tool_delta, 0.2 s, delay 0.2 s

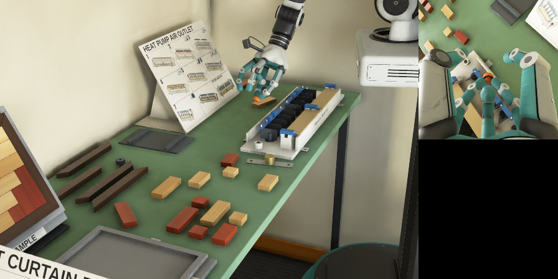R 133 555 1625, -39 84 -38, 44 54 72, 52, tips 0 -68 147, 54 -18 147, 8 11 148, 13 -17 93, -13 -4 148. Base. Camera 688, -1 40 92, 100 3 0

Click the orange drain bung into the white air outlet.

R526510496530518475485t500500500i500500500m494495496r500500500l506504496 B500500500
